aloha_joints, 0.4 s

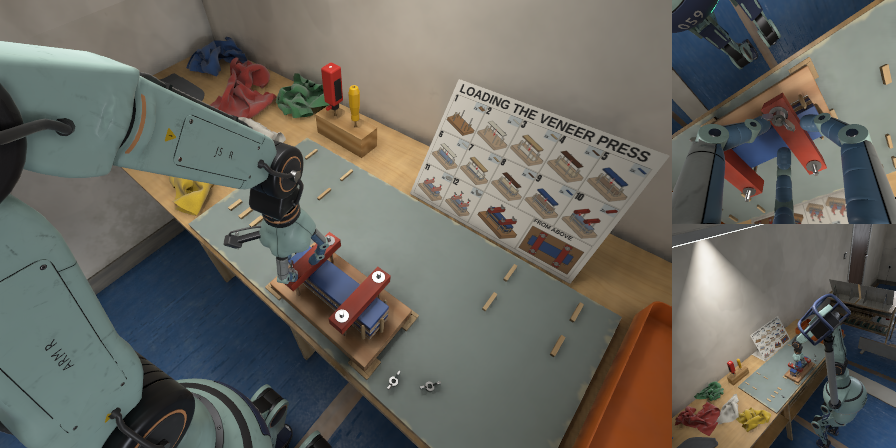R joints -10 -2 135 -2 39 -15, 292 49 157, 0 0 -100, 90 44 0, 41, tips 0 -26 146, 26 15 146, -25 15 146. Torso joints 262. Base. Camera 91 -270 741, 43 43 -79, 64 -76 -7
[-0.166, -0.038, 2.354, -0.043, 0.680, -0.258, 0.29, 0.000, -0.026, 0.146, 0.026, 0.015, 0.146, -0.025, 0.015, 0.146, 0.262, 0.000, 0.000, 0.000]

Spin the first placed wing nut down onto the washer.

[-0.259, -0.029, 2.345, -0.064, 0.685, -0.149, 0.31, 0.000, -0.032, 0.147, 0.026, 0.015, 0.146, -0.026, 0.015, 0.146, 0.262, 0.000, 0.000, 0.000]
